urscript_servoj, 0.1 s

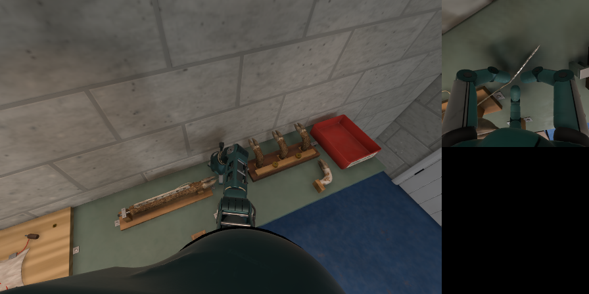R joints -11 28 51 40 -66 103, 534 154 11, 0 0 -100, -24 -97 0, 21, tips 0 -19 137, 16 9 136, -16 9 136. Torso joints 794. Base. Head 17 54. Camera 100 22 860, 56 17 -81, 30 -96 0
servoj([-0.1939, 0.4970, 0.8867, 0.6932, -1.1445, 1.7926])
rq_move(219)
set_thumb([0.000, -0.019, 0.137])
set_index([0.016, 0.009, 0.136])
set_middle([-0.016, 0.009, 0.136])
set_torso([0.794])
set_base([0.000, 0.000, 0.0000])
set_head([0.3001, 0.9399])

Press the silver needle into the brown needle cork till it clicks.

servoj([-0.1925, 0.4951, 0.8910, 0.6923, -1.1461, 1.7947])
set_thumb([0.000, -0.020, 0.136])
set_middle([-0.016, 0.009, 0.137])
